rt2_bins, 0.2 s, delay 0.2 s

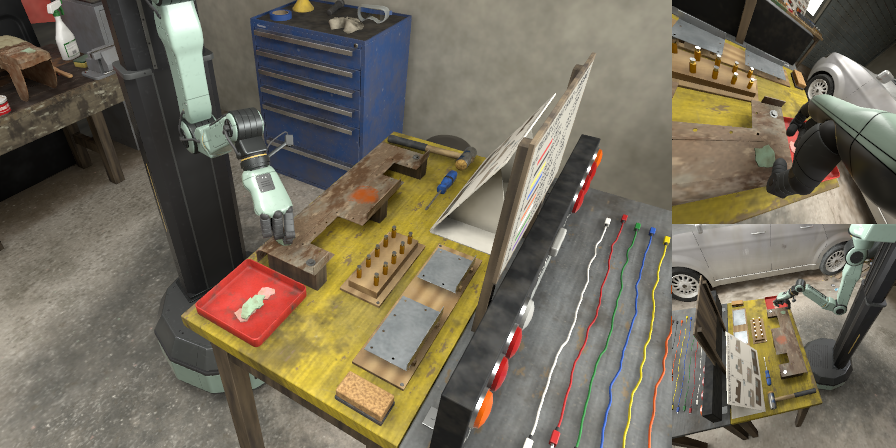R 488 -8 895, 0 0 -100, 98 -21 0, 29, tips 22 23 128, 22 89 130, 8 53 89, -13 48 80. Base. Camera 1271 -412 1628, -63 46 -63, 59 80 -1

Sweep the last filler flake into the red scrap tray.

0 126 130 125 128 128 99 192 128 128 128 128 128 128 128 128 128 128 128 128 128 128 128
